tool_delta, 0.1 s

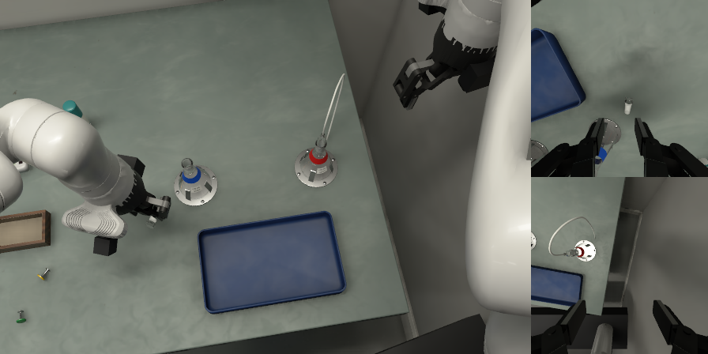R 239 603 377, 0 100 0, 94 0 34, 85. L -216 783 259, 10 99 6, -97 9 22, 42. Camera 886, -1 93 38, 100 1 0

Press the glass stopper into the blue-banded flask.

R500500500 L507511518493496510500
